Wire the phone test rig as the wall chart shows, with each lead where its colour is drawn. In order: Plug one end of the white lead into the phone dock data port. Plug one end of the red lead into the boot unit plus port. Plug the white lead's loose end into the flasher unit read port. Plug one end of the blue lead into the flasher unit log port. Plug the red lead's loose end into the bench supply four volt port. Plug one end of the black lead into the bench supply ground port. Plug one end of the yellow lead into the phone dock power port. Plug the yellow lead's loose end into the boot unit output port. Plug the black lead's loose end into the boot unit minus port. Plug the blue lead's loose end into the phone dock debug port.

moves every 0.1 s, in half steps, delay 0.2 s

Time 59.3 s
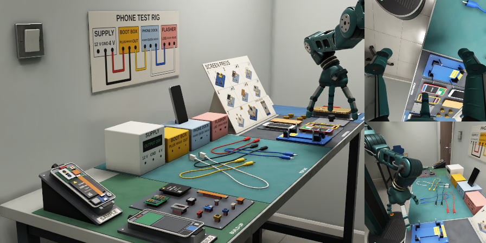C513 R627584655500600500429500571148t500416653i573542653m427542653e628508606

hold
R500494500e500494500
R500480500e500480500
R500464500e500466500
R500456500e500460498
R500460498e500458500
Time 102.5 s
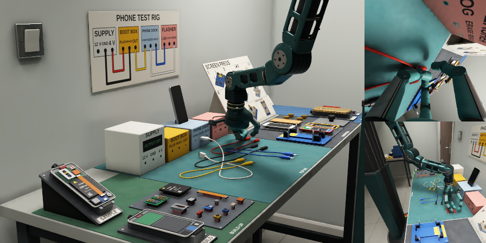C513 R558609677533571562544430556019t500507639i520512653m480512653e579532598

Rt500498498
R502506502t500494499
Rt500492500
Rt500492501
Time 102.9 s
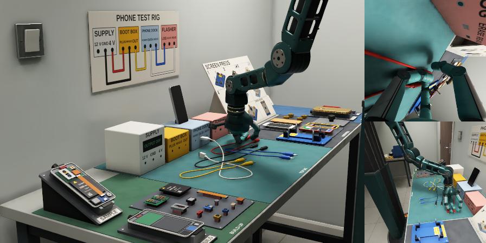C513 R558611676533571563544430556021t500510634i520512653m480512653e578532599

Rt500493504
Rt500495505
Rt500499502
Rt500503498
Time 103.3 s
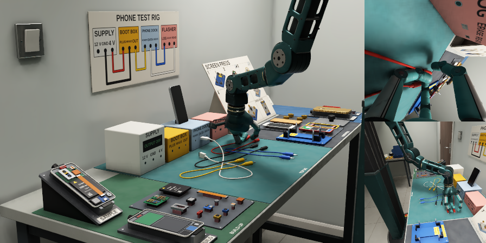C513 R558611676533571562544430556018t500505632i520512653m480512653e578531599

Rt500505495
R502504504500500500500t500500503i486492497m514492497
Rt500501502
Rt500500502i486492496m514492497
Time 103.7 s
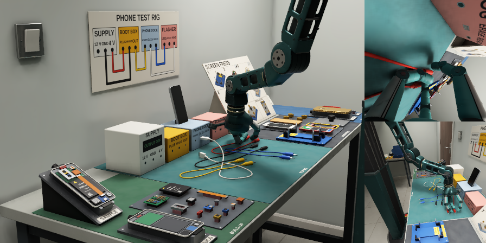C513 R558611677533571562544430557020t500510629i520511653m480511653e578532599

Ri486492496m515491496
Rt500499500i485492495m516491495
Rt500499503i484491493m515491494
Rt500498505i483490491
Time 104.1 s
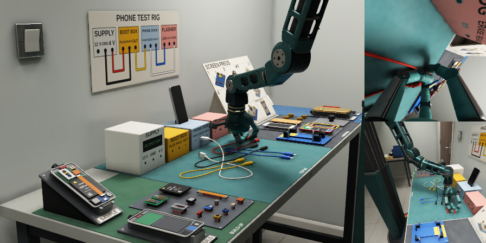C513 R558611677533571562544430556008t500510632i509505652m486508654e578531599

hold
Rt500498504i484491490
Rt500498504
hold
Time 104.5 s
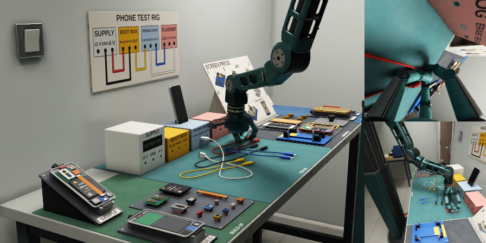C513 R558611677533571563544430556006t500508637i508505653m486508655e578531599

Rm515491492
Rt500498500m515491492
Rt500514486i484492490m515491492
Ri484492490m515490492
Rt500511489i484492490m515490492
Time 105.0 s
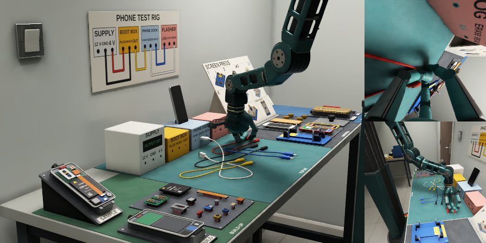C513 R557611677533571563544430556007t500509636i508505653m486508655e578531599

Ri484492491
Ri485493491m515490493
Ri485493491m515490493
Ri484493491m515490492
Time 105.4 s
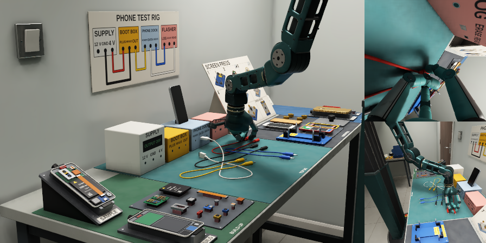C513 R558611677533571563544430556015t500522623i508504653m486508655e578531599

hold
hold
hold
R504492500
R506478498
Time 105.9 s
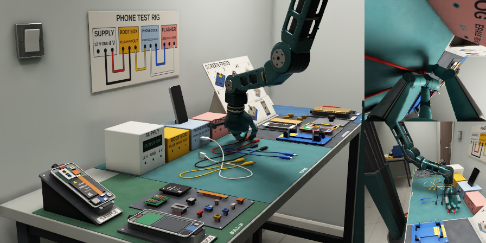C513 R557611677533571563544430556015t500523623i507504653m486508655e578531599

R504466500
R504466498i487493492m517490491
R502478498
hold
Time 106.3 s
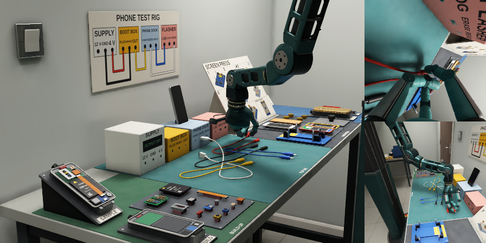C513 R558606677533571562544430557015t500523623i506503652m485509656e579532597

Ri488493493
hold
hold
hold
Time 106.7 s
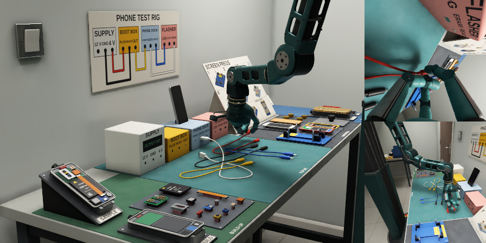C513 R558604676533571562544430557015t500523623i506503653m485509656e580533596

Rt500507484
hold
hold
Rt500501496
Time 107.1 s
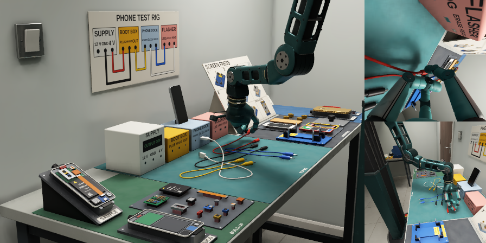C513 R558604676533571562544430557018t500527614i506503653m485509656e580533596

hold
hold
hold
hold
hold
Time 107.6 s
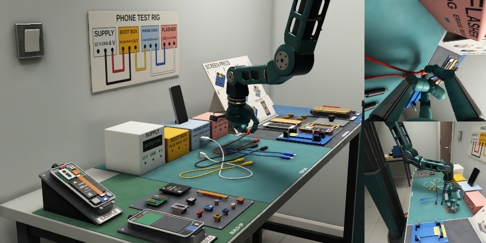C513 R558604676533571562544430557019t500530607i506503653m485509656e580533596

R500482494498498498500
R497464486496494496500
R497452482494492496500
R496448480494492496500
R494444480494492496500
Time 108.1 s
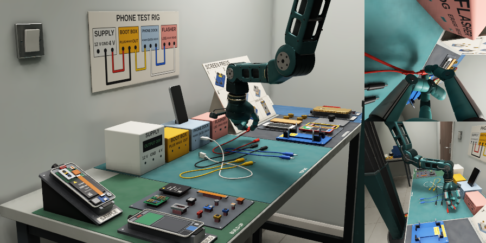C513 R558600675532572562542431558019t500530606i506503653m485509656e581533595

R492446477494490494500
R487446463494484494500
R480450445496476496500
R470460428498466498500
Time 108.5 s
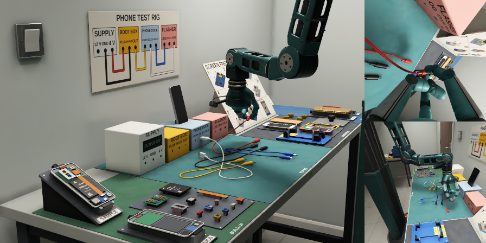C513 R557589671530574561536432564019t500529607i506503653m485509656e582534592

R466468416498460498500
R461474411498456500500
R459480411498456500500
R457490411498456500500
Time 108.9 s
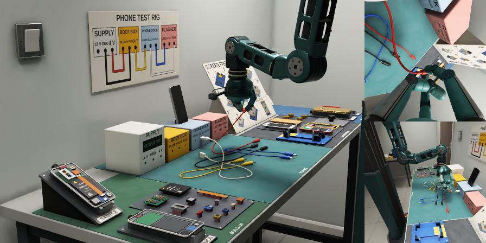C513 R551580656517575564518434572019t500530606i506503653m485509656e586536582

R455498413496454500500
R453508415496454500500
R450518418494454498500
R448526420494456498500
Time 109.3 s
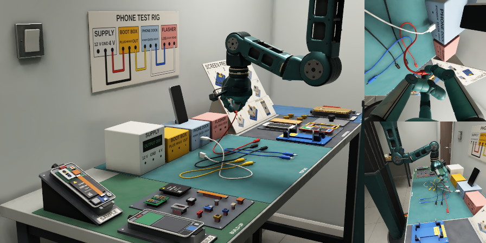C513 R541577637495576565494435576019t500530606i506503653m485509656e594537574

R446532424494458498500
R442538430492460497500
R439540436490462497500
R431542443490466495500
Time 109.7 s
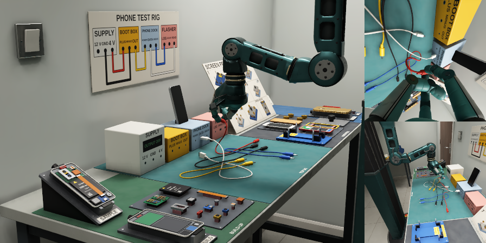C513 R529582620476578557469438572019t500530607i506503653m485509656e597536573

R426544452490470495500
R423546464489476493500
R424548474489482491500
R437546487491488493500
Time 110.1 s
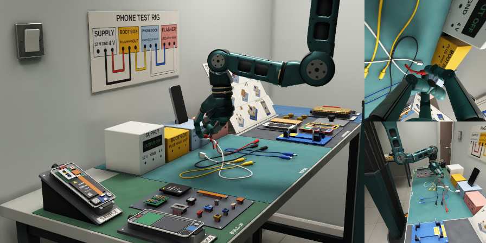C513 R515591607466583545449444565019t500530606i506503653m485509656e589536576

R452542500494494496500
R469538508
R479530512
R489518509
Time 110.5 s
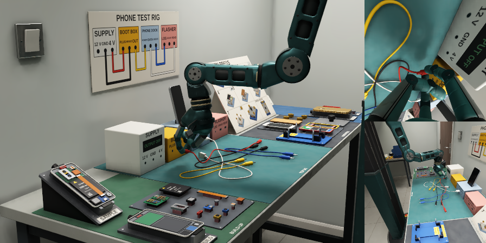C513 R501602604467587537440450563019t500529607i506503653m485509656e574534579

hold
R500500500
hold
hold
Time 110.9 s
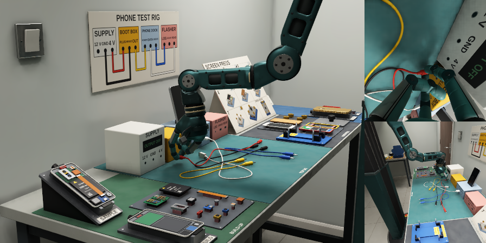C513 R498606605466587536440451563019t500530606i506503653m485509656e570533580

hold
R505494510502498502500
R508490519502498504500
R508488521502498504500
R506490520
